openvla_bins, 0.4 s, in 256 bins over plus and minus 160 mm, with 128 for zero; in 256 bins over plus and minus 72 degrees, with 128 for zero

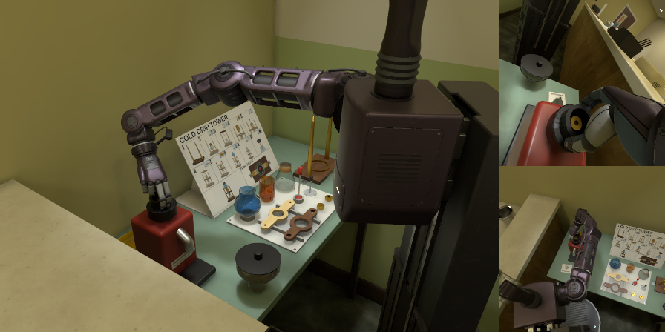R -228 83 1065, 1 87 49, 46 44 -77, 51, tips 13 7 104, 20 70 105, 5 71 105, -8 35 47, -18 35 42. Base. Camera 860, 0 -87 -50

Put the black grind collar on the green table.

128 105 116 129 132 131 115 128 128 128 128 128 128 128 128 128 128 129 128 128 128 128 128 128 128
